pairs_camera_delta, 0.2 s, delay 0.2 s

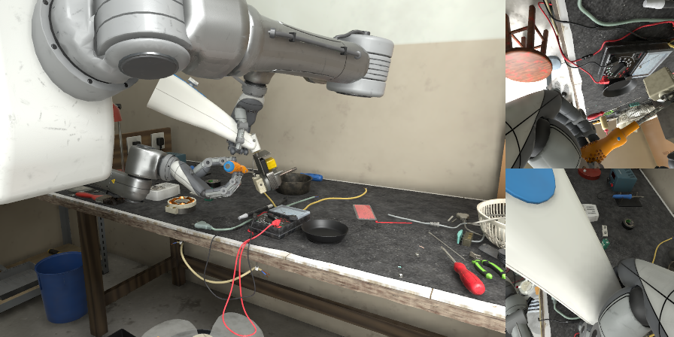R -39 -51 991, -5 97 -26, -31 23 92, 3, tips 18 43 130, 25 65 133, 6 59 131, -11 66 129. L -44 2 917, 91 -39 -14, -37 -92 15, 21, tips 15 -30 133, 25 -66 135, 7 -68 134, -10 -67 130. Camera 389, -1 -98 -22

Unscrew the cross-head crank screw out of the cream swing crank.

R: position x=+0 y=-3 z=+0 rotation rx=+0.8 ry=+0.5 rz=-0.4 grip=-3 thumb thumb_x=-9 thumb_y=+23 thumb_z=-10 index index_x=-1 index_y=-9 index_z=-2 middle middle_x=+0 middle_y=-3 middle_z=-1 ring ring_x=+0 ring_y=-7 ring_z=-2 | L: position x=+34 y=-11 z=-7 rotation rx=-6.5 ry=-17.0 rz=-5.6 grip=-15 thumb thumb_x=-7 thumb_y=-38 thumb_z=-16 index index_x=-2 index_y=+15 index_z=-6 middle middle_x=+0 middle_y=+10 middle_z=-4 ring ring_x=-1 ring_y=+5 ring_z=-1
